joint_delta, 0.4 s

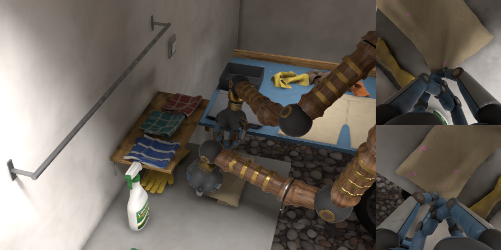R joints -43 48 102 90 -34 -90 -56, 631 -297 967, 10 25 -96, 100 -3 9, 0, tips 0 -10 178, -25 0 113, 0 9 177, 14 0 153. L joints -44 13 30 87 8 -82 15, 655 -24 965, 20 -30 -93, -98 -6 -20, 0, tips 0 7 176, -25 0 113, -1 -10 178, 16 0 149. Torso joints 665. Base. Camera 279 1205 2206, 27 -76 -59, -95 -32 -1

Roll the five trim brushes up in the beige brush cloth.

R499490511469505545509500t500509494i499500500m500496498r502500498 L496499490469471534506500t500496498i499500501m501507496r503500498
